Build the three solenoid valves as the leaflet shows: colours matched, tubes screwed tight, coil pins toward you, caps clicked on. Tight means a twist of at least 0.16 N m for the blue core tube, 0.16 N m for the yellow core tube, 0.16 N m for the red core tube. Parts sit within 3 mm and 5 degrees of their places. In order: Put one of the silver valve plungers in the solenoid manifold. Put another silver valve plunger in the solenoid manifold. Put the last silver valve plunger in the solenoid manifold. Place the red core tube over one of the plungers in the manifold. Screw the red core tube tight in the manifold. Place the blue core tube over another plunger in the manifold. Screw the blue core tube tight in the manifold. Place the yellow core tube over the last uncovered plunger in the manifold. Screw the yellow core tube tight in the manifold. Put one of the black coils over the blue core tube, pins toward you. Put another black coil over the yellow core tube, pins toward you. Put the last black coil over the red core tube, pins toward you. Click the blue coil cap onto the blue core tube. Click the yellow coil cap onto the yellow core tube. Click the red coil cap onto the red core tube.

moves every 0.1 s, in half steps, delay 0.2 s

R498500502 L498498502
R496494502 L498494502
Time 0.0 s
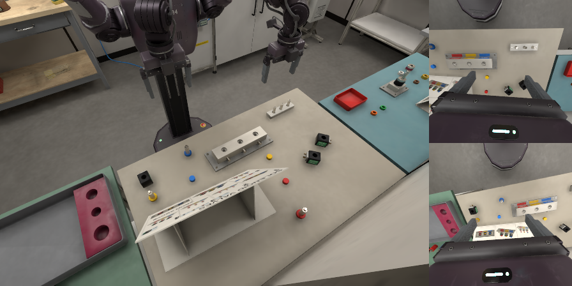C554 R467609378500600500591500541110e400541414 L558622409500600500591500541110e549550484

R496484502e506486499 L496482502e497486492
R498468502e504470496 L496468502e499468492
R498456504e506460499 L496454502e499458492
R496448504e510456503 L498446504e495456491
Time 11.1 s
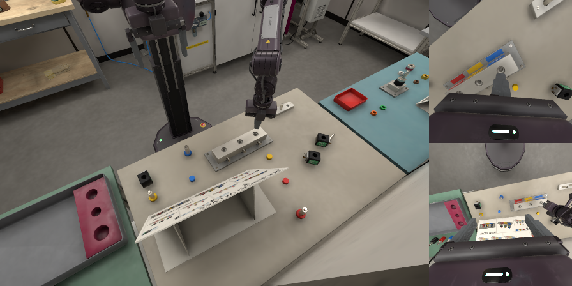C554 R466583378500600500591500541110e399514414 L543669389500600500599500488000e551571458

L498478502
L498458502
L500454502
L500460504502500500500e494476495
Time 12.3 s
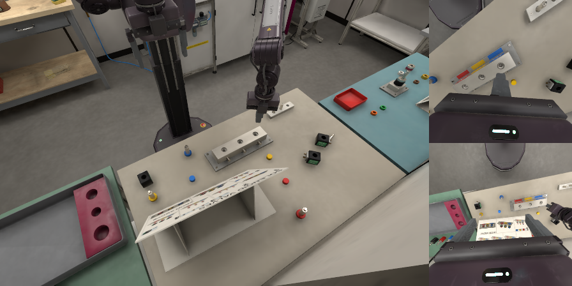C554 R466583378500600500591500541110e400515414 L543659389500600500599500488000e552565459

B509533484
B511541480
B513547477
B515552475
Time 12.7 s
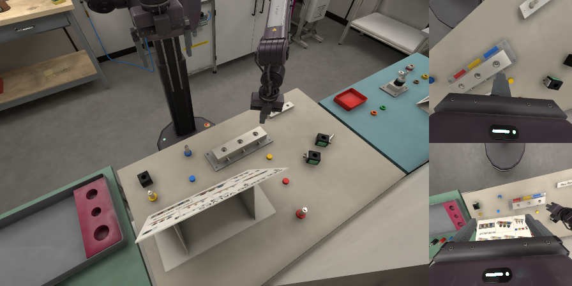C554 R473583378500600500593500537110e411515418 L550659387500600500599500484000e564566456

B516555473
B517556472
B516555472
B515553474
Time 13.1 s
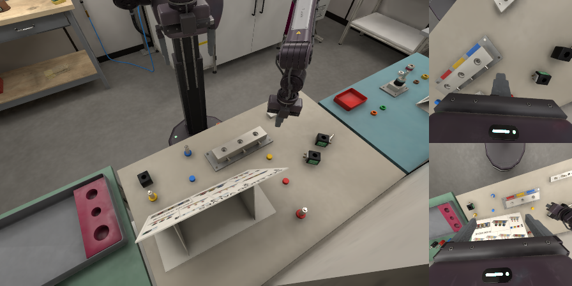C554 R488583379500600500595500530110e428515424 L565659382500600500597500476000e585565448

B514550476
B513545478
B511539481
B508530485
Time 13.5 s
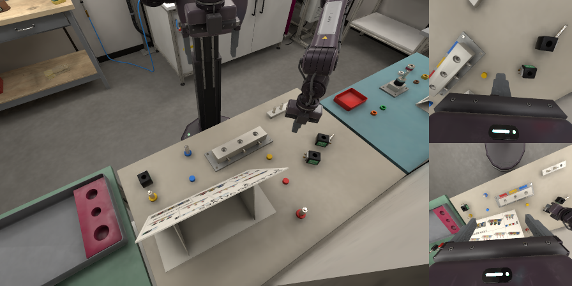C554 R504583379499600500598500521110e445514428 L581660374500600500595500468000e604565440

B506521489
B503511494
hold
hold
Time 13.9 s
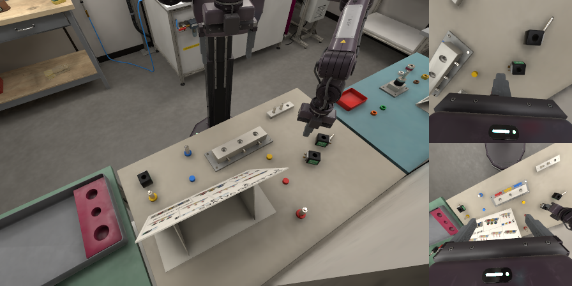C554 R510583378499600500598501518110e452514429 L587660371500600500594500465000e612565436

hold
hold
hold
hold
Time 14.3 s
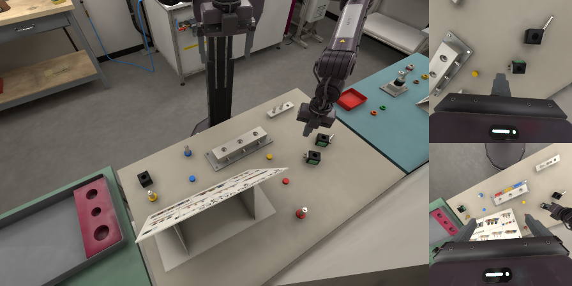C554 R508582378500600500598500518110e453514429 L585659371500600500593500464000e611565436

hold
hold
hold
L515502511500504500529
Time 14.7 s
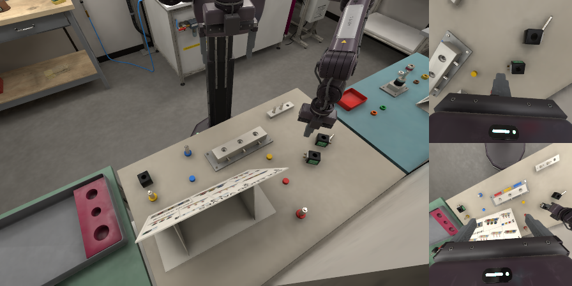C554 R509583378500600500598500518110e453515429 L586660371500600500593500464000e612565436

L536508522498510500500
L561514536498516500500
L584518548500520500500
L597520556500522500500
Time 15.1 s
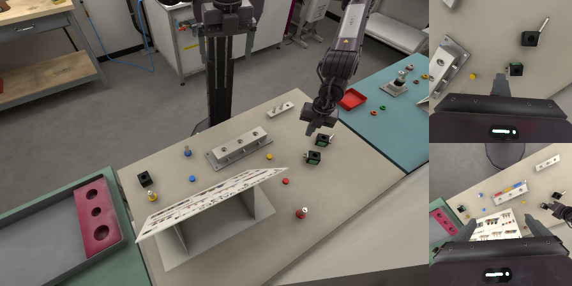C554 R509583378500600500598500518110e453515429 L591661374500600500591500459000e618566441

L601522558500526500500e547496551
L603522558500526500500
L601522558500526500500
L595522555500524500500
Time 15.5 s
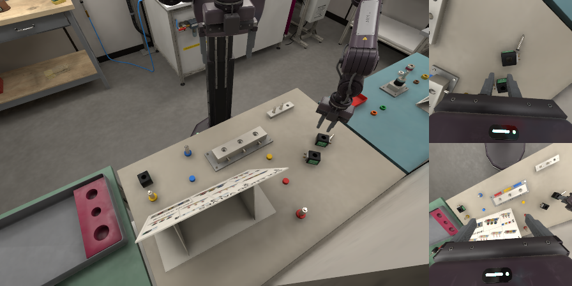C554 R509583378500600500598500518110e453515430 L617667387500600500581500441029e630565454

L584520550500522498500
L561512536500516498500
L538508524498510502500
L511516507482504516500
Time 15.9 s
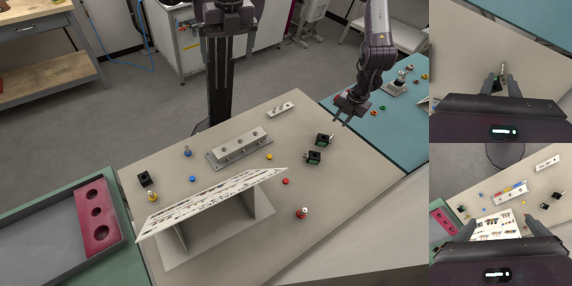C554 R509583378500600500598500518110e453515429 L634671397500600500571500430029e636567464

L494526497469500533500
L490526495462500541500
L489524493460500540500
L487522491458500542500
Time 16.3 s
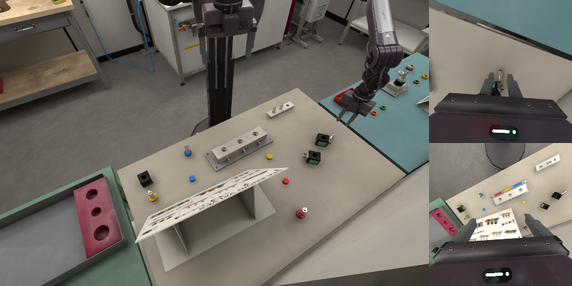C554 R509583378500600500598500518110e453515429 L636677397479596481569501427029e642572476

L487520489460500538500
L485522489476500524500
L481524486
L477526484
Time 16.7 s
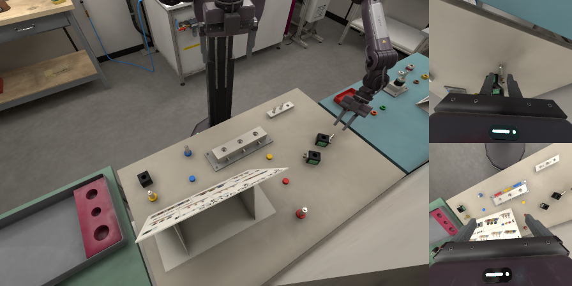C554 R509582378500600500598500518110e453515429 L635682395457581459569500427029e643579483

L479526486
L487518493
L490510495
L492508497
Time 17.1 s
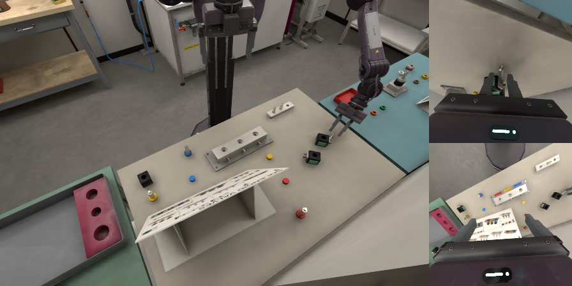C554 R509583378500600500598500518110e453515429 L631688392456579458569500427029e642582479

L492508497
L494504497
hold
hold
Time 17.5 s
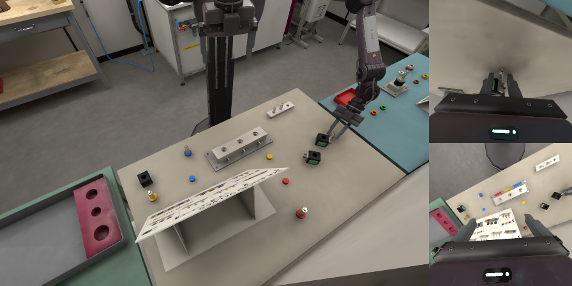C554 R509583378500600500598500518110e453515429 L630690391456579458569500427029e641583478

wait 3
L498496502500500500471
hold
L498498502
hold
hold
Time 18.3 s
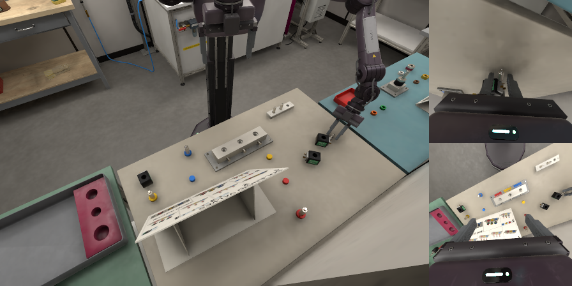C554 R509583378500600500598500518110e453515429 L630690391456579458569500427028e641583478

hold
hold
hold
L500492504
L503486508
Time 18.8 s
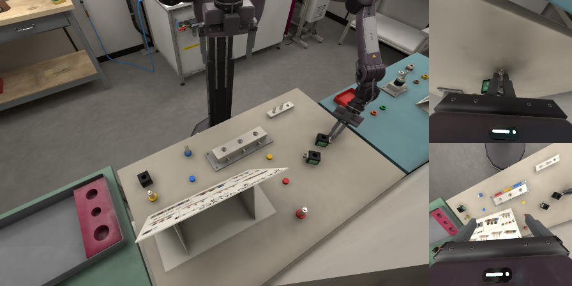C554 R509583378500600500598500518110e453515429 L630690391456579458569500427010e641583478

L505482511
L505482511
L502470504
L500458502
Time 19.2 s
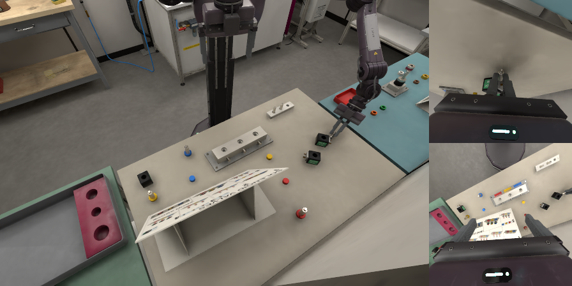C554 R509583378500600500598500518110e453515429 L631687392456579458569500427010e642582480

L498454502
L496458504500502496500
L485476511506510478500
L474496520510520459500
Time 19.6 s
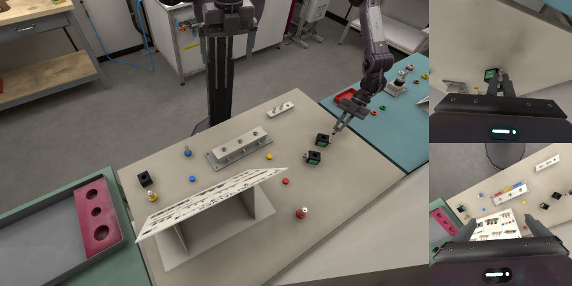C554 R509583378500600500598500518110e453515429 L631678392456580458568499427010e643578484

L468502523513526451500e496476476
R496500502 L468502523513528449500
L470502521513528447500
L470502523513526447500
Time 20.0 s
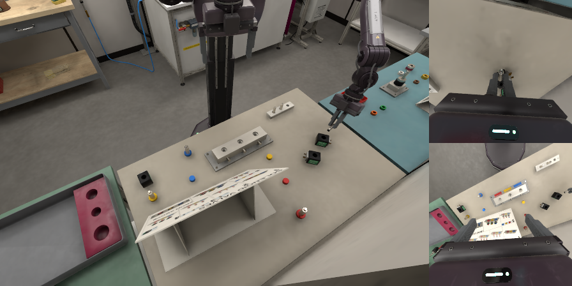C554 R509583378500600500598500518110e453515429 L625678397480594471551484416010e643573481

L472498523513526449500
L472498521513526449500
L470498519513524449500
L470496519513524447500
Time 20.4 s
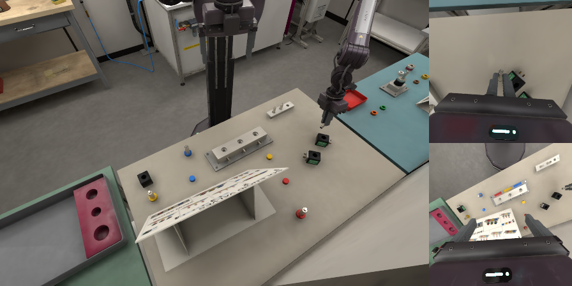C554 R509583378500600500598500518110e453515429 L619678402519597482521478405010e640571470

L470496519513526447500e443516406
L468496519513526449500e427516401
L468494519513526449500e408510393
L468492519513526449500e382504390
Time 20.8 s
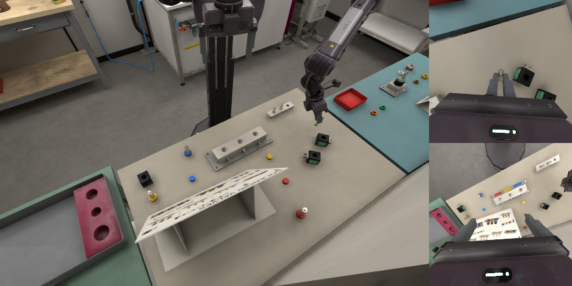C554 R509583378500600500598500518110e453514429 L613678405548586483497483402010e628572451

L468492517513522453500e354490394
L471490513510520457500e330482407
L481498510507514467500e365500445
L491516507504506484500
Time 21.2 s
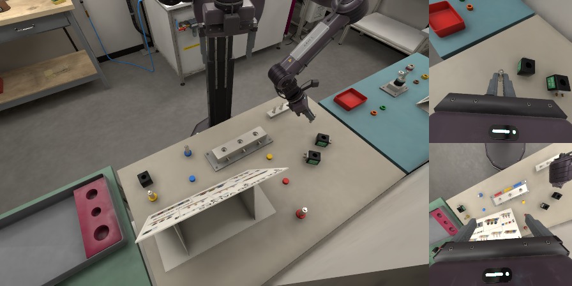C554 R509583378500600500598500518110e453515429 L607676408572566478474497403010e597570429

L499532506
L504536504
L502528502
L500516502
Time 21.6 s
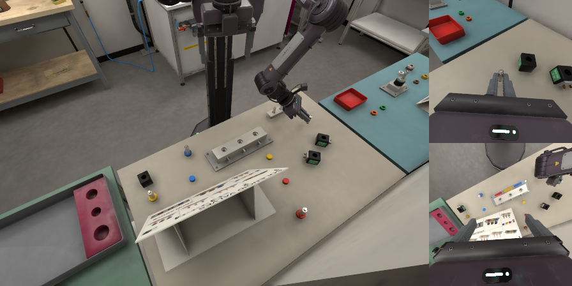C554 R509583378500600500598500518110e453515429 L606682409576561478472500404010e588576426

L498510502e504514502
L498510504e502516502
L498508504e502514502
L500502502e500510502
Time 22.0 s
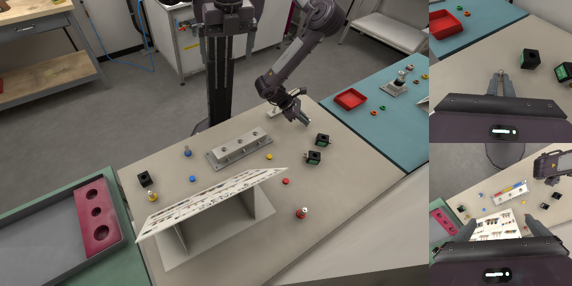C554 R509583378500600500598500518110e453515429 L606685409576561478472500404010e588579426

Le498500500
hold
L498498502
L498498502500500500522
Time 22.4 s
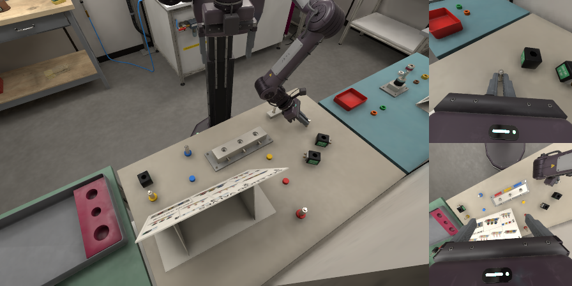C554 R509583378500600500598500518110e453515429 L606686409576561478472500404010e588580426

hold
hold
hold
hold
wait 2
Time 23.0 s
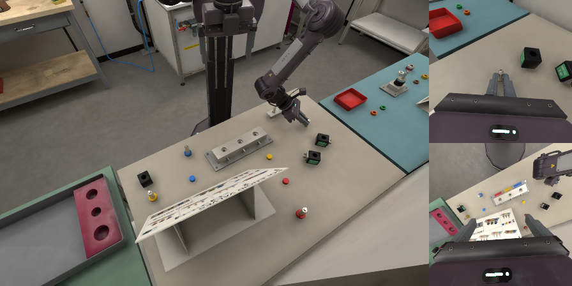C554 R509583378500600500598500518110e453515429 L606686409576561478472500404026e588579426

hold
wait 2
L498484504506500519500
L495470506512498539500
L500468504513498551500
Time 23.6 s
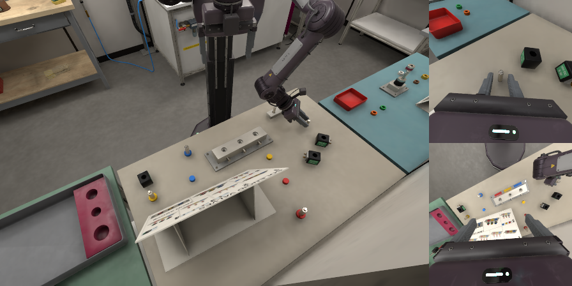C554 R509583378500600500598500518110e453515429 L606685409572566479472501404032e592576427

L504474502515500558500
L504476500517500556500e625456596
L500478500515500550500e607490599
L500480500512500543500e580508586
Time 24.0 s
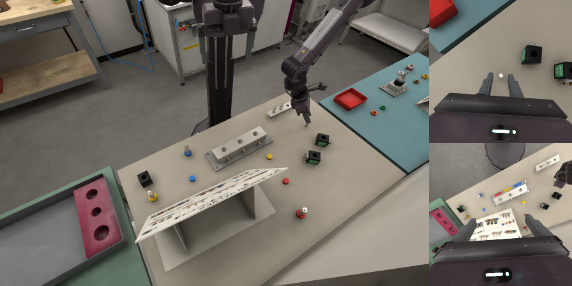C554 R509583378500600500598500518110e453515429 L606679409540591489472501404032e619560443

L500480498509500537500e558518570
L500482500507500531500e541518556
L500486502508500525500e526520539
L498488502506500519500e516518524
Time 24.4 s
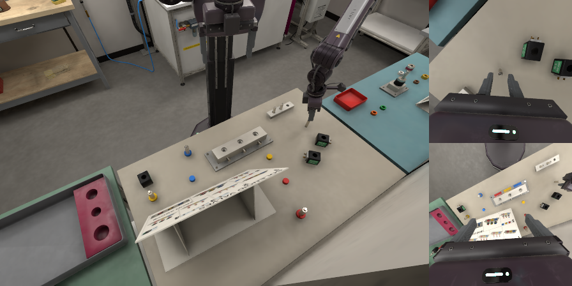C554 R509583378500600500598500518110e453515429 L607675409512599496472500404032e634563460

L498492502503500514500e510512517
L500494502501500508500e503508506
L500496502502500504500
L498496502502496502500
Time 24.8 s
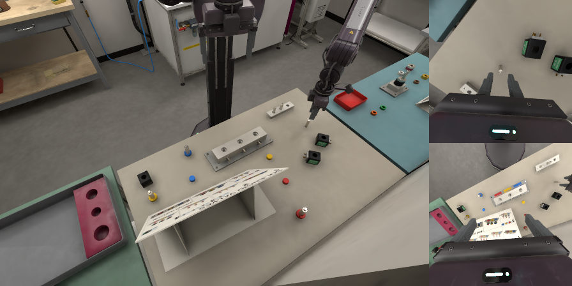C554 R509583378500600500598500518110e453515429 L607673408501600499472500404032e637565465

L498498502500492500500
L498498502500492500500
hold
hold
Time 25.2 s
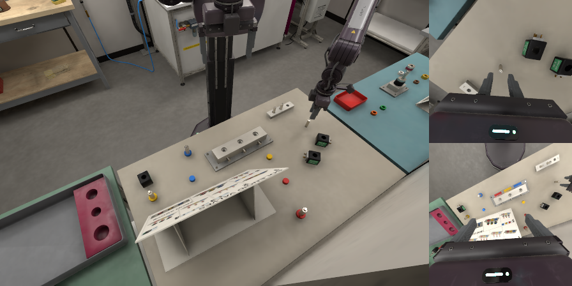C554 R509583378500600500598500518110e453515429 L607673408500600500476500403032e637566465

L498516502500500498496e497514490
L496532500e497526488
L496542500e494526483
L498542502500500500506e492524483
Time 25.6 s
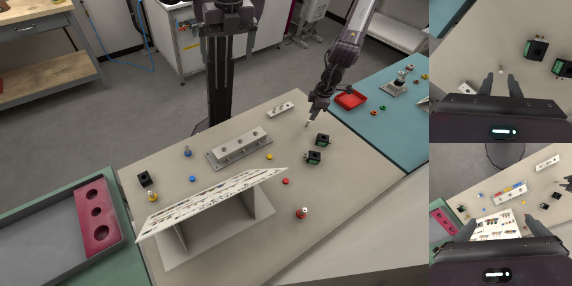C554 R509583378500600500598500518110e453514429 L607677408500600500476500403032e637568464

L498530502
L498516502
L498506502
hold
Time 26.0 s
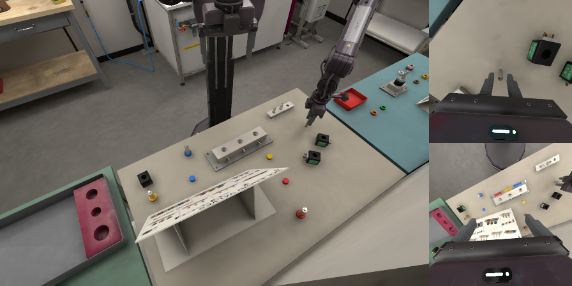C554 R509583378500600500598500518110e453515429 L607684408500600500476500403028e636572462

L498500502
hold
hold
hold
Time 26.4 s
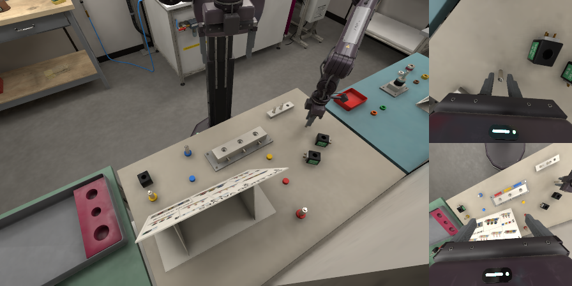C554 R509583378500600500598500518110e453515429 L607685408500600500476500403028e636572462

L498496502498500500471
hold
hold
hold
hold
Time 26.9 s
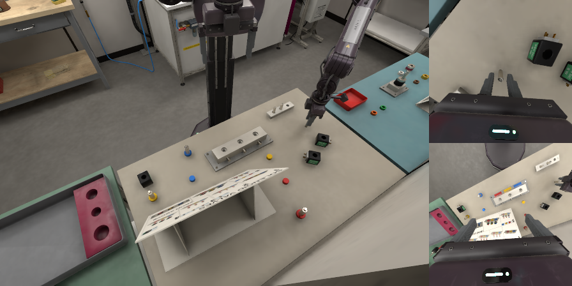C554 R509583378500600500598500518110e453515429 L607684408500600500476500403027e636572463

hold
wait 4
L498500500
hold
hold
